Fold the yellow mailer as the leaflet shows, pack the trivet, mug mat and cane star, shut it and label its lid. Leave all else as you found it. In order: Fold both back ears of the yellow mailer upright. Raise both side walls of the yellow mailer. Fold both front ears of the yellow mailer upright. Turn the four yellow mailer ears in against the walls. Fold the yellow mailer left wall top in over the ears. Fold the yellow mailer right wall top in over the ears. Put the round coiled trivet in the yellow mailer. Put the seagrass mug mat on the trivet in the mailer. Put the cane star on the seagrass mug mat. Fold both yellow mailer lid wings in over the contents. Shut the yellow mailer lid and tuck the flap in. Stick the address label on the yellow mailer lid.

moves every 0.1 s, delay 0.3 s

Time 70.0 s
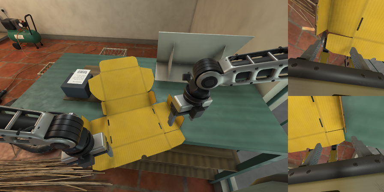C548 R534604306494600498595507531080e605525298 L461615280505600501595495531080e393531271 E488549

R500510500
hold
hold
B499500499
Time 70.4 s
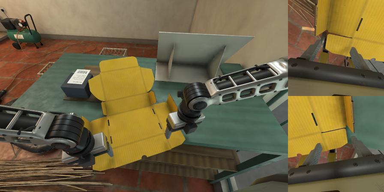C548 R534616303496600498595505531080e602530301 L461615280505600501595495531080e393531272 E488549

B491500492
B479500482
B472501476
B476501480
hold
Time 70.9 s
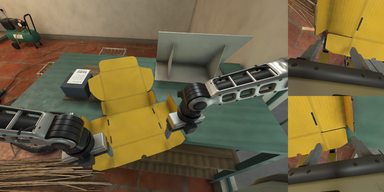C548 R534616303496600497595505531080e603530298 L462616280505600501595495531080e394531270 E488549

hold
hold
hold
hold
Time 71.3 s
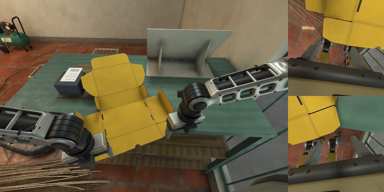C548 R534615304495600498595505531080e601530302 L461615280505600502595495531080e393531272 E488549

hold
R501501515500499499475
R502501529501497498500
R501501536501497498500
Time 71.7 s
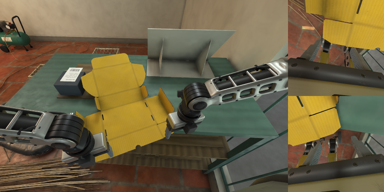C548 R534615303495600498595505531080e602530301 L461615280505600501595495531080e393531272 E488549

R499501535500498498500
R495500535
R492500533501499499500e484498511
R492501529e482499511
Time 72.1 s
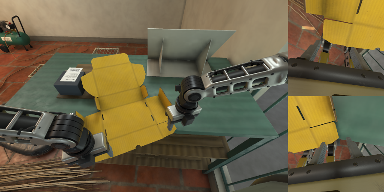C548 R534616315498600499594502534055e598529303 L461615280505600501595495531080e393531272 E488549

R493500523501500499500
R496500513
hold
hold
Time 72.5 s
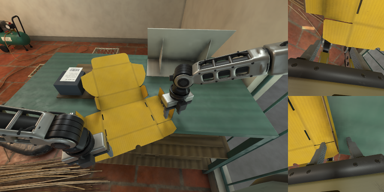C548 R531616329499600499594501535055e592529308 L461616280505600501595495531080e393531272 E488549

R500500500500500500460
R500500500500500500460
R500500500500500500460
R500500500500500500481
